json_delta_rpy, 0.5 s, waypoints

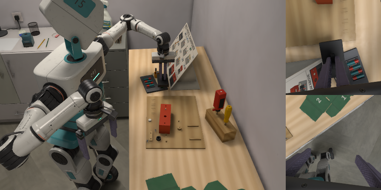R 330 -310 302, 0 0 -100, -36 -93 0, 128. L 365 409 122, 1 -1 -100, -93 -36 -1, 11. Base. Camera 722 -875 1094, -27 72 -64, 94 34 -3

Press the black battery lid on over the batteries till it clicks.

{"right": {"position": {"x": 0.2, "y": 0.6, "z": -0.7}}, "left": {"position": {"x": -98.1, "y": 48.7, "z": -19.1}, "rotation": {"roll": 0.3, "pitch": 0.3, "yaw": 12.0}, "grip": 0.00}}
